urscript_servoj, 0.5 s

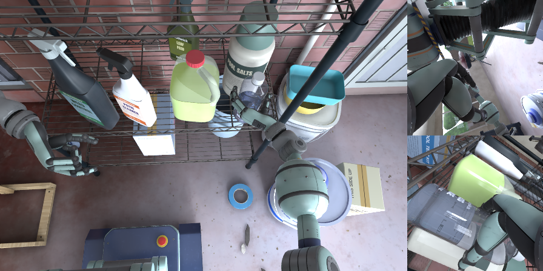R joints 24 43 -24 58 -26 40 -17, 678 -430 116, 99 -10 -9, 10 99 3, 96, tips 15 -10 124, 21 103 125, 4 103 126, -12 104 122. L joints 80 36 -100 87 -21 69 3, 458 8 230, 7 -92 -38, 100 8 -1, 35, tips 15 -12 124, 15 -82 125, 6 -43 74, -10 -40 66. Torso joints 240. Camera 261 -227 793, 38 -6 -92, -6 -100 4
servoj([0.4178, 0.7519, -0.4120, 1.0066, -0.4474, 0.6947, -0.2904]) # right
rq_move(0) # right
set_thumb([0.015, -0.010, 0.124]) # right
set_index([0.021, 0.103, 0.125]) # right
set_middle([0.004, 0.103, 0.126]) # right
set_ring([-0.012, 0.104, 0.122]) # right
servoj([1.3897, 0.6363, -1.7406, 1.5172, -0.3701, 1.2015, 0.0494]) # left
rq_move(162) # left
set_thumb([0.015, -0.012, 0.124]) # left
set_index([0.015, -0.082, 0.125]) # left
set_middle([0.006, -0.043, 0.074]) # left
set_ring([-0.010, -0.040, 0.066]) # left
set_torso([0.240])

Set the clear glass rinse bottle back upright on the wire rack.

servoj([0.2076, 0.8346, -0.3195, 1.2522, -0.3926, 0.6061, -0.3009]) # right
set_thumb([0.015, -0.009, 0.124]) # right
set_index([0.021, 0.103, 0.126]) # right
set_ring([-0.010, -0.041, 0.066]) # left
